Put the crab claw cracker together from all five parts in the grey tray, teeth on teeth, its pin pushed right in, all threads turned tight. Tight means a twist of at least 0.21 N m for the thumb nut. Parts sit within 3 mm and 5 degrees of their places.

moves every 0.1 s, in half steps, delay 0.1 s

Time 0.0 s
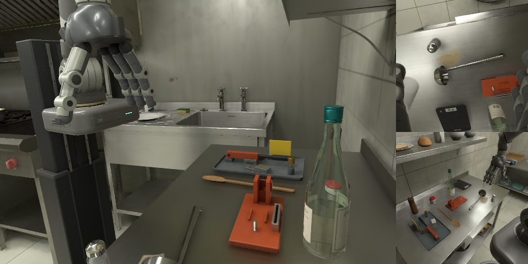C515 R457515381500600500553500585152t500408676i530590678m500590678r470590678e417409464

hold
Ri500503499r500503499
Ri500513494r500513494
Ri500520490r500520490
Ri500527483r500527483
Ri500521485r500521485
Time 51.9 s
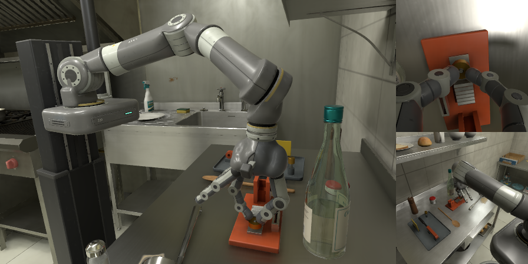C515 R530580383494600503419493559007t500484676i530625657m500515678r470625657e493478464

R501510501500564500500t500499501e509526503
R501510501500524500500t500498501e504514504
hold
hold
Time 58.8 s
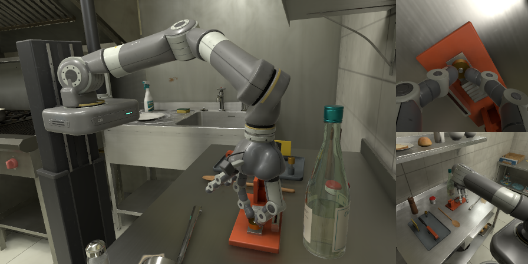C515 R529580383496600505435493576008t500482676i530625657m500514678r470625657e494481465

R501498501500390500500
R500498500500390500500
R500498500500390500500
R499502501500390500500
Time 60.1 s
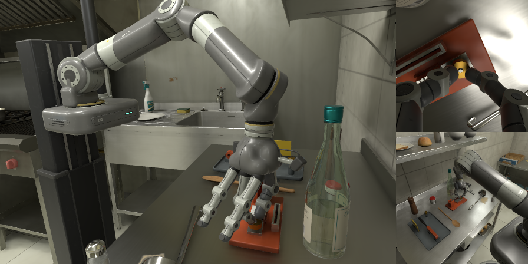C515 R530580383495600496424493436007t500484676i530625657m500514678r470625657e488466461

R500510500500592500500
R500510500500610503500m500500501
R500510500501612501500
R499510499500612500500
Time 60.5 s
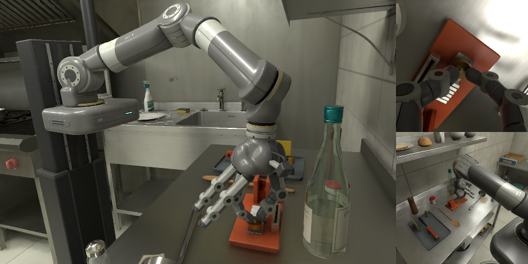C515 R530580383493600499401493488007t500484676i530625657m500515678r470625657e491472463

R500510500500612500500
R500510500500612500500
R500508500500602500500t500499500e511536511
R500502500500564500500e509526511
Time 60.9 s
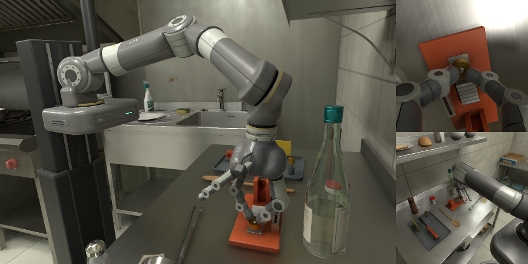C515 R530580383495600505427493568007t500484676i530625657m500514678r470625657e493479464

R500496500500514500500
R500494500500456500500
R500496500500410500500
R500498500500392500500
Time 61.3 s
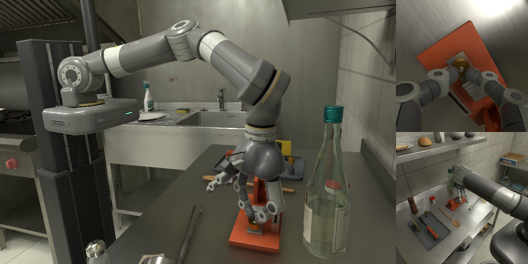C515 R530580383496600505435493576008t500483676i530625657m500515678r470625657e494481465

R501498501500390500500
R500498500500390500500
R499500501500390500500
R499502501500390500500
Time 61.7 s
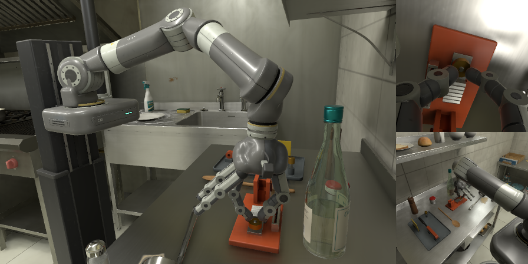C515 R530580383493600500400493501008t500483676i530625657m500515678r470625657e491473463

R499504501499398501500
R500506500500440500500
R500508500500490500500
R500510500500546500500
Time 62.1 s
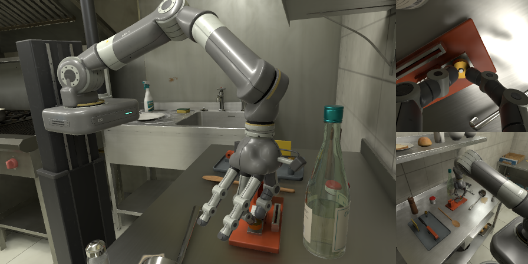C515 R530580383495600495423493436008t500483676i530625657m500514678r470625657e488466461

R501510501500592500500
R501510501500612500500
R500510500500614500500e520550508
R500510500500614500500e517548508
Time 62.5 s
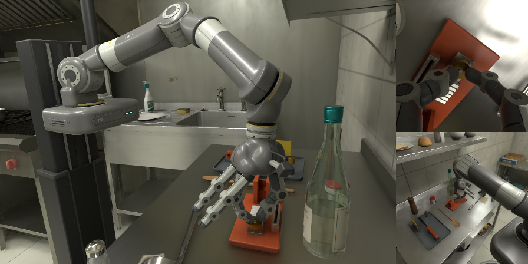C515 R530580383493600499401493487008t500483675i530625657m500514678r470625657e490472463

R501510501500612500500t500500501e513540507
R500510500501612499500e511538506
R500508500501606499500
R501502501500566500500
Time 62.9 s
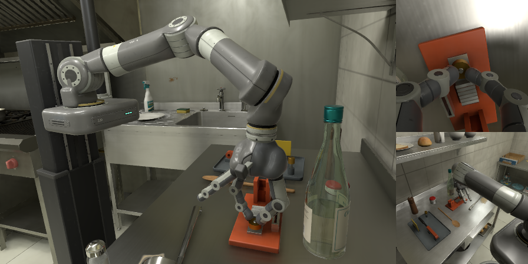C515 R530580383495600505426493567007t500484676i530625657m500514678r470625657e493480464

R501496501500514500500
R501494501500456500500
R500496500500412500500
R500498500500394500500
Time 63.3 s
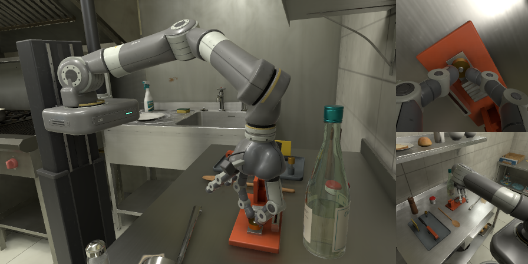C515 R530580383495600505435493576008t500483676i530625657m500515678r470625657e494480465

R500500500500390500500
R500498500500390500500
R501498501500390500500
R501502501500390500500
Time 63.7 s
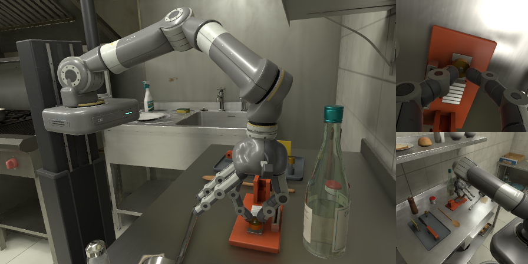C515 R530580383493600500400493501008t500483676i530625657m500515678r470625657e491473463

R499504501500400500500e487472493
R500506500500440500500
R500508500500488500500
R500510500500546500500t500500499
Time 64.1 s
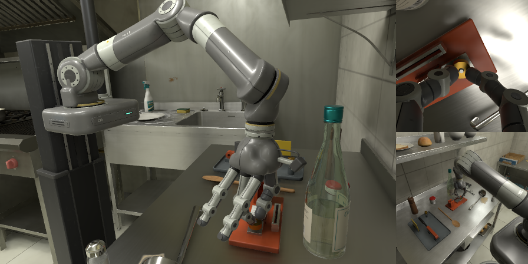C515 R530580383495600496423493437008t500483676i530625657m500514678r470625657e488467461

R499510501500592500500
R500510500500610500500
R500510500500614500500
R500510500500614500500
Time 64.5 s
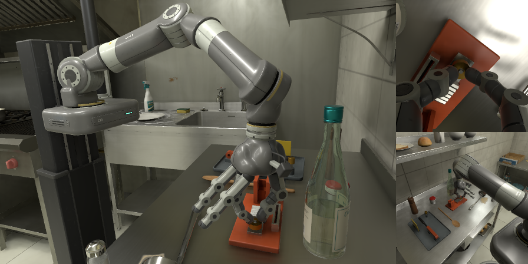C515 R530581383493600499401493487008t500483676i530625657m500514678r470625657e491472463

R501510501500614500500
R501510501501614499500
R503508503501604499500
R503502503500564500500m500501501
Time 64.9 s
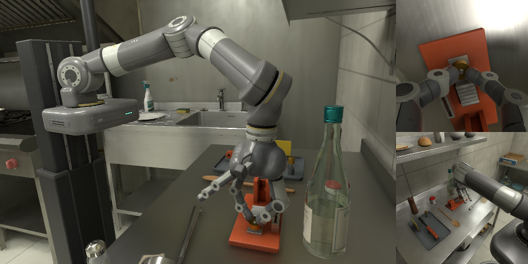C515 R529581383495600504426493567008t500483675i530625657m500514678r470625657e493480464

R503494503500516500500t500500501
R503494503500456500500e499490499
R500496500500410500500
R500498500500394500500
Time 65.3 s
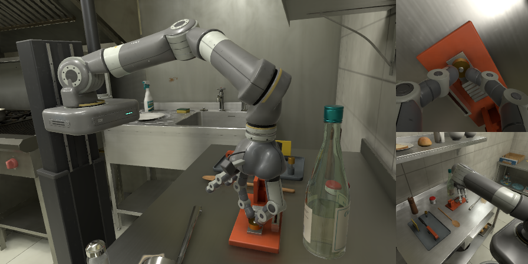C515 R530580383495600505435493576008t500483676i530625657m500515679r470625657e494481465

R500498500500390500500m500500499
R500498500500390500500
R499500501501390501500
R499502501500390500500
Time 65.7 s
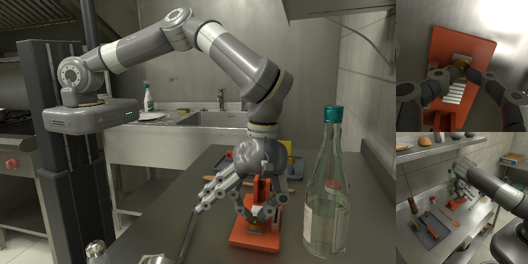C515 R530580383493600500400493501008t500483676i530625657m500515678r470625657e491473463

R500504500500400500500e487470493
R500506500500440500500
R501510501500488500500
R499510501500546500500
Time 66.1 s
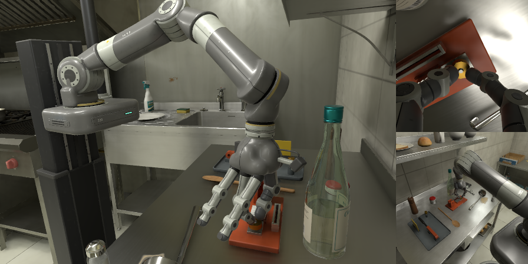C515 R530580383495600495423493437008t500483676i530625657m500515678r470625657e488466461

R497510500500592500500t500499500
R500510497500610500500m500500501
R500508497501612501500
R499508499501612501500t500498501
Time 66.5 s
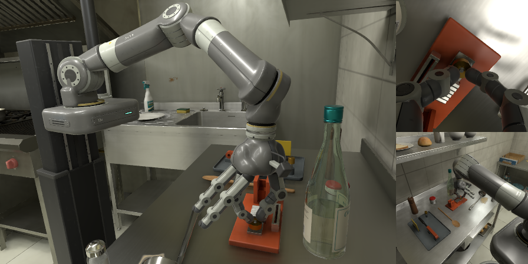C515 R530581383493600499400493497006t500485675i530625657m500514677r470625657e491474463

R500508500500604500500t500497501
R501508501500564500500
hold
Rm500502502
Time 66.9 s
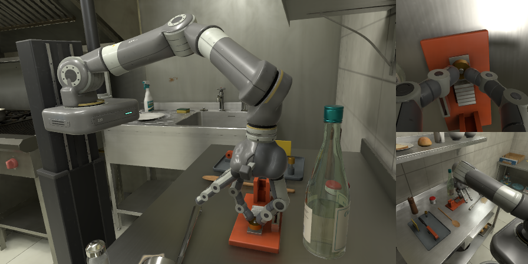C515 R530581383494600503415493553006t500484675i530625657m500513677r470625657e493478464

R501508501500502500500t500497501m500503502
hold
Rt500493501m500508502
R500502500t500483501m500518502
R499498501500502497500t500480500m500523501
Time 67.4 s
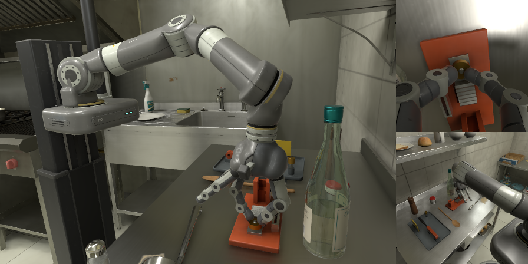C515 R530581383494600503416493554010t500480676i530625657m500514677r470625657e493478464

R499496501t500488500m500521501
R500494500499502499500t500497499m500505499
Rt500502499m500497499
R500504500t500503500m500494500
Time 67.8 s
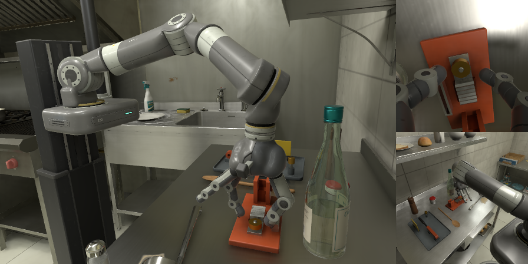C515 R530580383495600503416495555044t500466676i530625657m500534678r470625657e493477465

R500508500t500502500m500496500
R500512500
R500514500
R500514500t500504500m500495500
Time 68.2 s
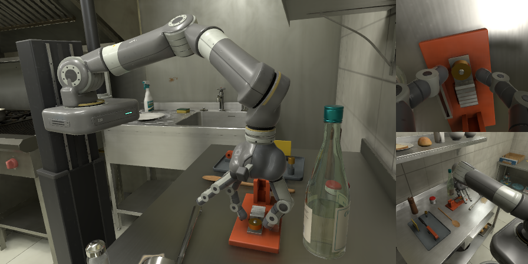C515 R530582383495600503417494555037t500468676i530625657m500529678r470625657e493478464

R500508500t500512500m500487500
R500504500t500512500m500487500
Rt500502499m500496498
Rt500510496i500497503m500482492r500495504
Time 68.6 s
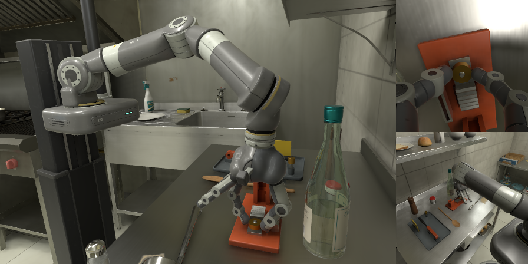C515 R530583383495600503417495555025t500475677i530625657m500523680r470625657e493479464

Rt500520491i500493506m500467483r500493506
Rt500526488i500493506m500461479r500493506
R499500499500502500500t500525489i500492506r500492506
R499500499500510500500t500526489i500492506m500460480r500492506e503510506
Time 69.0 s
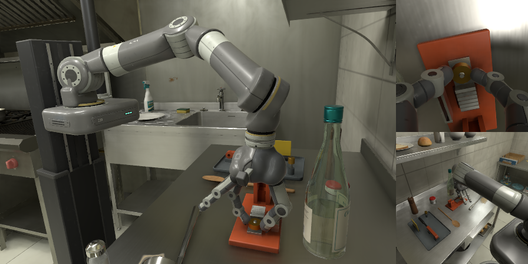C515 R530584383496600503417495555022t500476675i530618663m500522677r470618663e493479464

R499500499500518500500i500492506r500492505
R500500500500526500500i500492505r500492505
R500500500500530500500i500492505r500492505
R499500499500532500500i500494504r500492505
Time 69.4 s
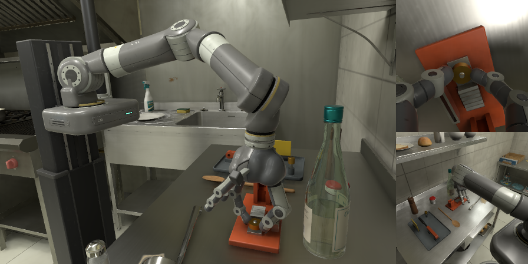C515 R530584383496600504427495568022t500476675i530608670m500521677r470608669e494481465

R500500500500532500500i500493504r500492505
R500500500500530500500i500496502r500492504
R500500500500528500500
R500500500500518500500i500498501
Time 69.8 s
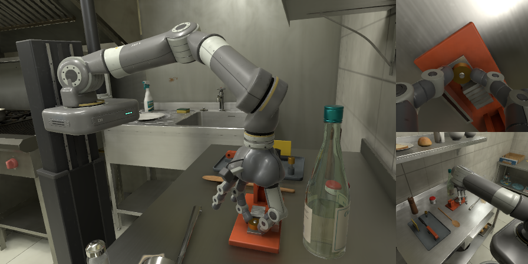C515 R530584383497600504447495585022t500476675i530601674m500521677r470597675e494484466

Rt500519492m500469486r500498501
Rt500507498i500499500m500489497r500501500
R500498500t500499500i500501499m500501500
Rt500498500m500502500
Rt500497500m500503500
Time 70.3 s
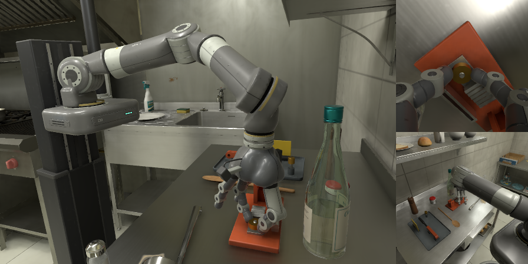C515 R530584383497600505449495586024t500475675i530599674m500523678r470597675e494484466

Rt500497500
hold
R499500499500498500500i500508496m500502500r500509495
R499500499500484500500t500499500i500514491m500502500r500516491
R500498500500468500500t500499500i500516489m500502500r500516490
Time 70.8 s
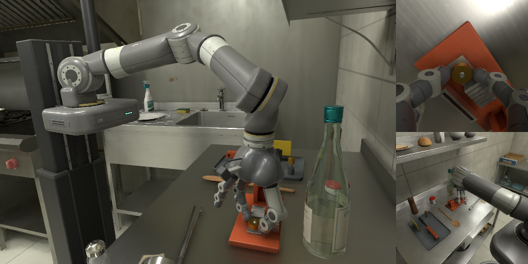C515 R530584383497600505448495586031t500471675i530603673m500526678r470599675e494484466

R501498501500462500500i500514490r500513491
R500498500500462500500i500511492
R500500500500462500500t500499500i500506495r500507494
R500500500500464500500t500503500i500503497m500496500r500508493
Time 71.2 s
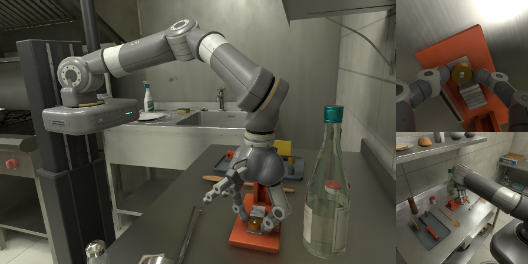C515 R530584383496600504427495569034t500471676i530622660m500528678r470616664e494481465

R501500501500478500500t500511500m500488500r500507494
R500502500
Rt500501500i500503497m500496499
Rt500509495i500500499m500482491r500499501
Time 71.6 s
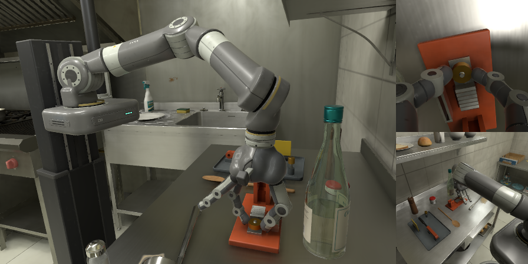C515 R530584383496600503416495555025t500475676i530621660m500523679r470623659e493480464

Rt500519491i500497503m500467483r500494505
Rt500525488i500494505m500461479r500490508
R500500500500502500500t500524489i500494505m500463480
R500500500500512500500t500526489i500493505m500461480r500492506
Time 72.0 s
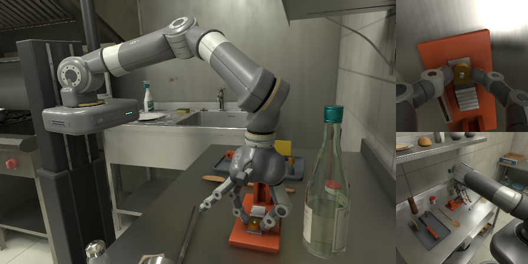C515 R530584383495600503417495555022t500476675i530616664m500521677r470617664e493480464

R499502499500524500500i500494504r500492505
R497502500500532500500i500495503r500492505
R497500500500536500500i500495503r500492505
R499502499500538500500i500494503r500492505
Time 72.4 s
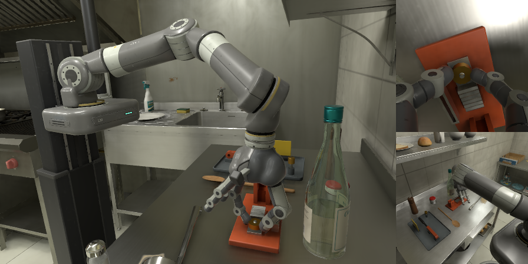C515 R530584383496600503426495567022t500476675i530609669m500521677r470608669e494481465

R499502499500540500500i500494503r500492504
R497500500500538500500i500494503
R497502500500534500500i500494503r500496502
R499502499500524500500t500525489i500494503r500496502
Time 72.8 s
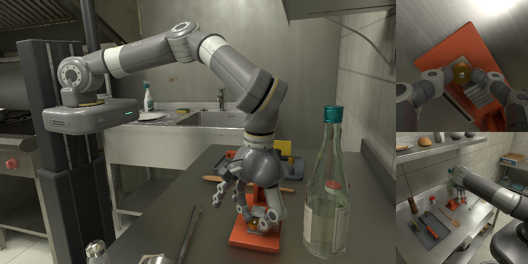C515 R530584383497600504448495585022t500476675i530602673m500521677r470599675e494483466

R500500500500514500500
Ri500496501
Rt500519493i500498501m500470487r500499500
Rt500507498i500501500m500489497r500501500
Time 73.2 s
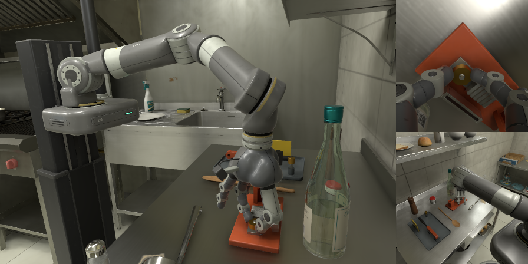C515 R529584383497600505458495591022t500476675i530595676m500521677r470595676e495484466

Rt500499500i500503499m500501500
R501498501t500498500m500502500
Rt500497500m500502500
R501500501m500502500
Rt500498500
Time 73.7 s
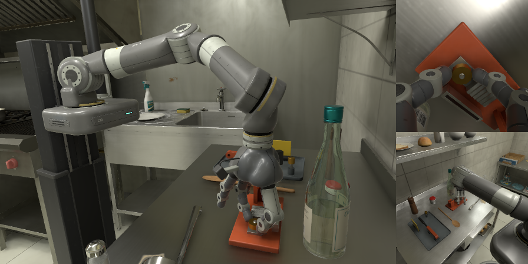C515 R529584383498600505458495591028t500473675i530597675m500525678r470597676e495484466

hold
R501492501t500500499m500501500
R501484501
R501472504500498500500t500501500e500490508
R502464510500494500500t500497501i500527482m500501500r500528481
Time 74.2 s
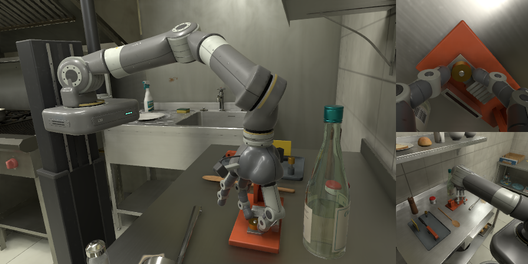C515 R530582383498600505458495591030t500472675i530597675m500525678r470596676e494483466

R505456530500482500500t500499501i500521487r500523485
R508450552500468500500i500516489r500518488
R514450580499452499500i500508493r500509492
R518456602500438497500r500506495
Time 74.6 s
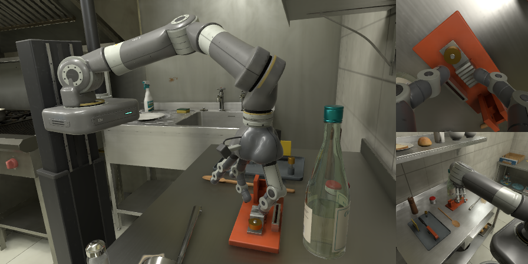C515 R531573390498600504446495584032t500471675i530618662m500526678r470619662e494475473

R521462619501430499500
R521470624500424500500i500502498
R523478628499422499500
R523486628500422500500
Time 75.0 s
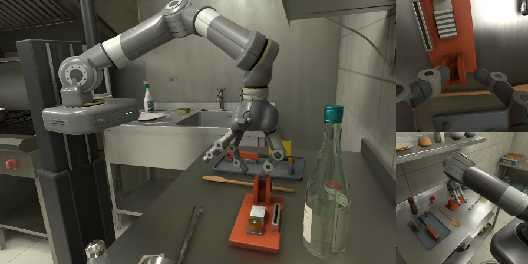C515 R535564415498600502410498544032t500471675i530624657m500526678r470625657e488460492

R522492630499422501500
R523494628500422500500
R524498630500422500500
R522504627499422501500
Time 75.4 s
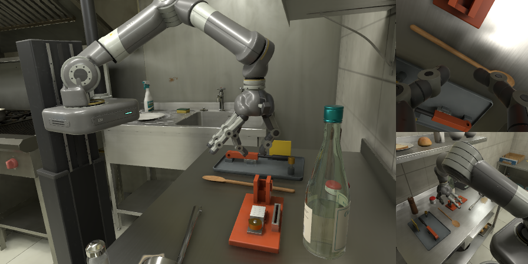C515 R541562444499600500401499484032t500471675i530625657m500526678r470625657e479449507

R522512627499422501500e474490547
R521520624500426503500
R521528616500430503500
R518536602500438500500
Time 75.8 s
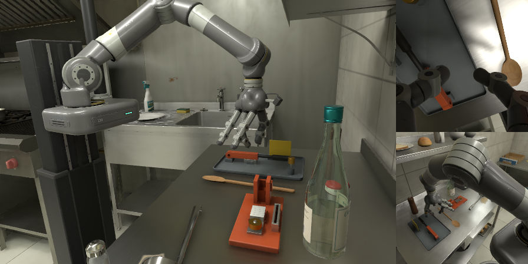C515 R546565472498600498428497431032t500471675i530625657m500526678r470625657e473446517

R514538578500454500500
R509534554500468500500
R505526527501482499500
R502518510
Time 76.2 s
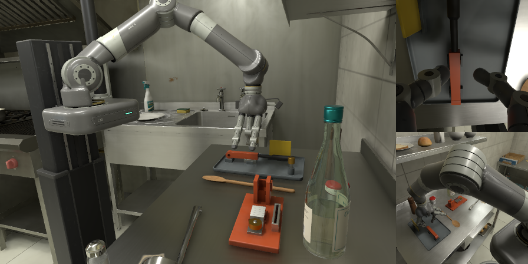C515 R549572490498600496460496409032t500471675i530625657m500526678r470625657e473449522

R499508501
hold
hold
hold
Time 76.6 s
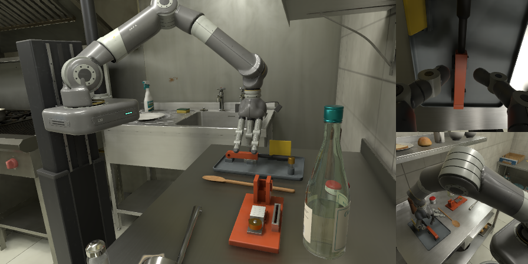C515 R549575492499600497462496408032t500471675i530625657m500526678r470625657e474450522

R500508500
R500520500
R501530501
R500534500
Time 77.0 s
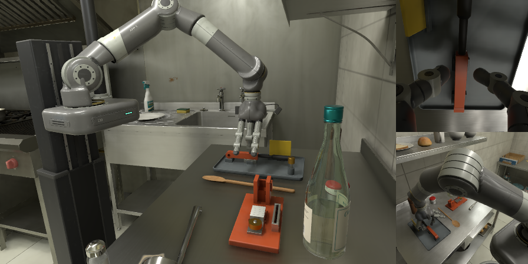C515 R549578492499600497462497408032t500471675i530625657m500526678r470625657e475451522

R500526500
R500518500t500503500m500496500
R500510500t500504500
Rm500496500
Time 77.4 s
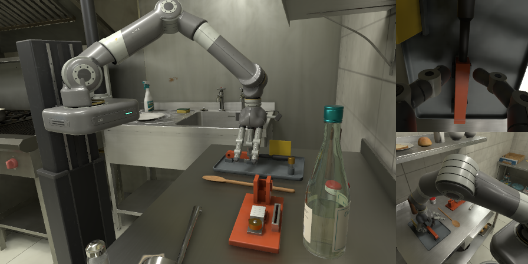C515 R549584492499600497462497408027t500473675i530625657m500524678r470625657e477455522

R499500499t500504500m500495500
Rt500504500
R500500500m500496500
Rt500504500m500495500
